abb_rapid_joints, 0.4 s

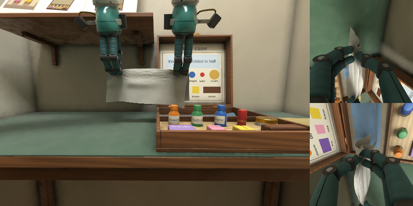R joints 129 56 -69 107 -97 95 81, 553 -72 168, 43 -2 -90, -90 3 -43, 0, tips 0 -8 143, 12 6 144, -12 7 145. L joints 124 62 -63 106 -98 95 70, 571 110 176, 42 -2 -91, 90 -3 43, 0, tips 0 -4 143, 12 -22 145, -12 -21 146. Torso joints 333. Base. Head 0 7. Camera 181 -1 116, 99 0 -12, 0 -100 0
T_ROB_R: MoveAbsJ [129.3,55.9,-69.2,107.1,-97.3,95.5,81.2], vmax, fine, tool0;
T_ROB_R: g_MoveTo 0.0;
T_ROB_R: Set_thumb [0.0,-7.5,143.3];
T_ROB_R: Set_index [11.5,6.3,144.5];
T_ROB_R: Set_middle [-11.5,6.6,144.7];
T_ROB_L: MoveAbsJ [123.8,61.6,-62.7,106.1,-97.6,95.3,69.5], vmax, fine, tool0;
T_ROB_L: g_MoveTo 0.2;
T_ROB_L: Set_thumb [0.0,-4.1,142.9];
T_ROB_L: Set_index [11.5,-21.8,145.2];
T_ROB_L: Set_middle [-11.5,-20.9,145.9];
Set_torso [333.4];
Set_base [0.0,0.0,0.0];
Set_head [-0.1,6.8];

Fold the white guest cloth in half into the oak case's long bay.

T_ROB_R: MoveAbsJ [129.3,55.8,-69.2,107.0,-97.3,95.6,81.2], vmax, fine, tool0;
T_ROB_R: Set_thumb [0.0,3.6,137.8];
T_ROB_R: Set_index [11.5,-1.8,140.8];
T_ROB_R: Set_middle [-11.5,-1.6,141.2];
T_ROB_L: MoveAbsJ [123.7,61.7,-62.6,106.2,-97.6,95.2,69.5], vmax, fine, tool0;
T_ROB_L: g_MoveTo 0.0;
T_ROB_L: Set_thumb [0.0,-17.7,134.4];
T_ROB_L: Set_index [11.5,-11.7,142.1];
T_ROB_L: Set_middle [-11.5,-7.5,141.3];
Set_base [0.1,0.4,0.2];
Set_head [-0.1,6.9];
